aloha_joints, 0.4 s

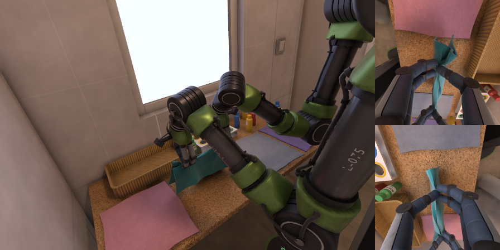R joints -44 6 124 -40 -109 -131, 410 0 136, 0 0 -100, -90 44 0, 0, tips 0 -5 141, 12 7 144, -12 7 144. L joints -9 2 129 11 -92 167, 476 135 137, 0 0 -100, 90 -44 0, 0, tips 0 6 141, 12 -9 145, -12 -9 145. Torso joints 595. Base. Camera 171 510 517, 52 -72 -45, -84 -52 -13
[-0.166, 0.039, 2.250, 0.186, -1.608, 2.922, 0.00, 0.000, 0.006, 0.141, 0.012, -0.009, 0.145, -0.012, -0.009, 0.145, -0.761, 0.110, 2.161, -0.693, -1.899, -2.280, 0.00, 0.000, -0.005, 0.141, 0.012, 0.007, 0.144, -0.012, 0.007, 0.144, 0.595, 0.000, 0.000, 0.000]

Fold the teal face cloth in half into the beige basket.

[-0.154, 0.065, 2.245, 0.193, -1.631, 2.918, 0.00, 0.000, -0.011, 0.131, 0.012, 0.008, 0.137, -0.012, 0.006, 0.137, -0.754, 0.139, 2.153, -0.695, -1.912, -2.298, 0.00, 0.000, 0.012, 0.132, 0.012, -0.008, 0.137, -0.012, -0.009, 0.136, 0.595, 0.000, 0.000, 0.000]
